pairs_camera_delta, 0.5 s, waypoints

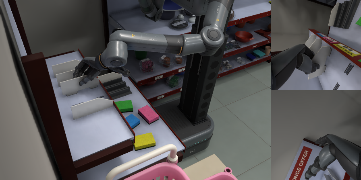R -185 -494 1106, -33 49 -81, -93 -4 35, 96, tips 17 -13 122, 29 106 124, 6 107 125, -18 107 121. L -215 -34 1006, -64 73 23, 36 56 -74, 0, tips 17 -41 123, 24 -54 124, 6 -53 124, -13 -51 120. Camera 898, 0 -76 -65

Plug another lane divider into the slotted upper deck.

R: position x=+0 y=+0 z=+0 | L: position x=+0 y=+4 z=+4 thumb thumb_x=+5 thumb_y=-32 thumb_z=-18 index index_x=-2 index_y=+21 index_z=-11 middle middle_x=+0 middle_y=+8 middle_z=-5 ring ring_x=+1 ring_y=+7 ring_z=-3
